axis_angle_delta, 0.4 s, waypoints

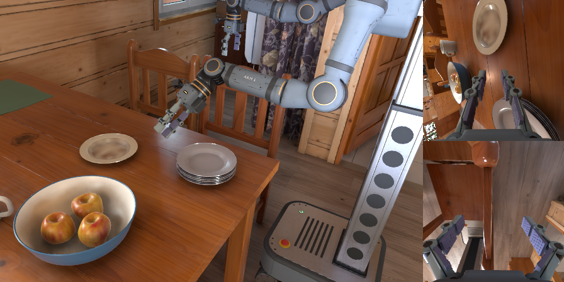R 641 -216 139, 0 0 -100, 0 -100 0, 106. L 499 469 91, 35 66 -67, -12 -68 -72, 30. Camera -33 1162 574, 41 -76 -51, -86 -50 6

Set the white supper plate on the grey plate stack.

right position: 0.0 0.0 0.0; rotation: 0.97 -0.23 0.05 0.1; gripper: 10.6
left position: 7.1 -3.6 -2.0; rotation: 0.96 -0.11 -0.26 30.1
